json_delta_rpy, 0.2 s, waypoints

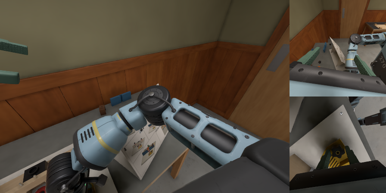R 289 133 55, -1 0 -100, -100 7 1, 47. L 400 140 527, 25 -88 -40, -96 -17 -21, 110. Base. Camera 105 -30 593, 77 -28 -57, -34 -94 0

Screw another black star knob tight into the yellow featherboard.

{"right": {"position": {"x": -0.5, "y": -0.2, "z": 0.6}, "rotation": {"roll": 0.0, "pitch": 0.0, "yaw": -17.7}, "grip": 0.30}, "left": {"position": {"x": 0.0, "y": -0.2, "z": 0.2}, "rotation": {"roll": -0.1, "pitch": -0.2, "yaw": 0.2}}}
